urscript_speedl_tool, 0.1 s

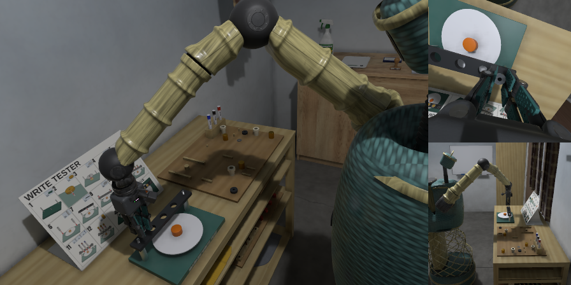R -304 644 616, 0 100 0, -52 0 -86, 19. Base. Camera 794, -7 53 85, 99 13 0

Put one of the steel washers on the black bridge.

speedl(in_tool([-0.010, 0.058, 0.022, -0.04, 0.02, 0.00]), a=5)
rq_move(221)
set_base([0.000, 0.000, 0.00])
